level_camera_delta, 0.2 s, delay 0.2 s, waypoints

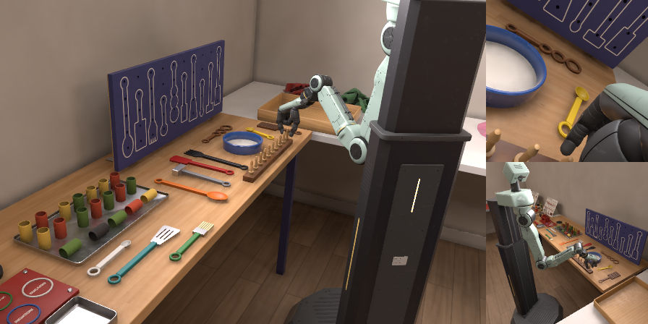R 224 685 1820, 0 100 0, -77 0 64, 11, tips 20 35 148, 21 78 150, 8 52 90, -13 48 80. Base. Camera 744, 2 42 91, 100 -5 0

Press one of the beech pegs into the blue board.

R500508500500500500501t501500500i500500500m501500500r500500501 B500500500
